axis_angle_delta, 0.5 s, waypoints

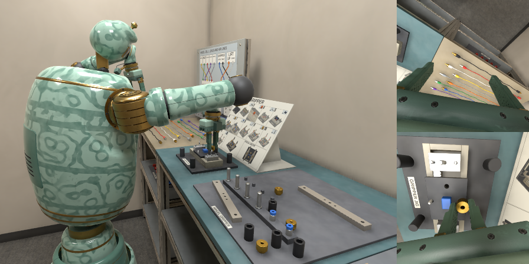R 510 -111 70, 0 0 -100, 100 -9 0, 22. L 378 298 273, 21 0 -98, -1 100 0, 110. Base. Camera -214 -864 388, 63 74 -24, 76 -65 0

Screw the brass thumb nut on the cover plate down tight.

right position: 0.1 0.1 0.0; rotation: -0.01 -0.01 -1.00 60.2; gripper: 0.0
left position: 0.0 0.0 0.0
base: 0.0 0.0 0.0
